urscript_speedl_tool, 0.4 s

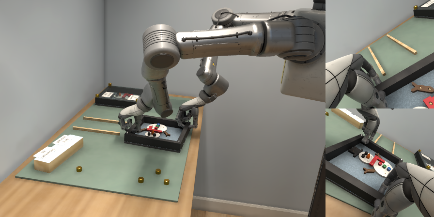R 143 595 1369, -3 99 -12, -97 0 24, 4, tips 17 36 122, 19 65 123, 7 48 68, -11 46 60. L -97 595 1292, 3 99 12, 97 0 -24, 4, tips 17 -36 122, 19 -65 124, 7 -49 67, -12 -47 60. Base. Camera 635, 2 35 94, 100 -6 0

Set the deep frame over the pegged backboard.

speedl(in_tool([0.032, -0.012, 0.005, 0.00, 0.00, 0.00]), a=5) # right
rq_move(255) # right
set_thumb([0.000, 0.000, 0.000]) # right
set_index([0.000, 0.000, 0.000]) # right
set_middle([0.000, 0.000, 0.000]) # right
set_ring([0.000, 0.000, 0.000]) # right
speedl(in_tool([-0.032, 0.012, -0.003, 0.00, 0.00, 0.00]), a=5) # left
rq_move(255) # left
set_thumb([0.000, 0.000, 0.000]) # left
set_index([0.000, 0.000, 0.000]) # left
set_middle([0.000, 0.000, 0.000]) # left
set_ring([0.000, 0.000, 0.000]) # left
set_base([0.000, 0.000, 0.000])
